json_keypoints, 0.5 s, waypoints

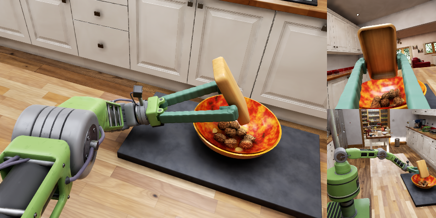R 860 -115 185, 28 -91 31, -96 -29 0, 95. Camera 229 -148 670, 71 24 -66, 35 -94 4
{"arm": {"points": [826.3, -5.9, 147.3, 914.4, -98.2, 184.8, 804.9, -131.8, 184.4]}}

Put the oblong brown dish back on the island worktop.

{"arm": {"points": [826.1, 37.1, 215.1, 891.8, -73.1, 241.4, 790.6, -88.9, 218.5]}}
